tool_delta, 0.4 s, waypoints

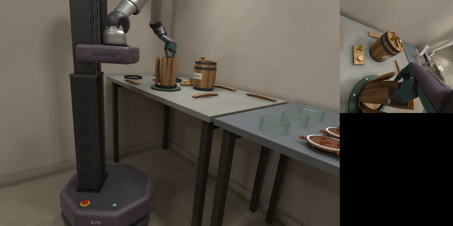R 4 65 1481, -3 97 -25, 96 -4 -27, 8, tips 15 31 124, 15 63 125, 6 45 63, -10 43 56, -22 42 51. Base. Camera 1073, 2 29 96, 100 -6 0

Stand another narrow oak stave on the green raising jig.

R502500504500500500492t502519494i503481493m500500500r500500500l501499501 B500500500
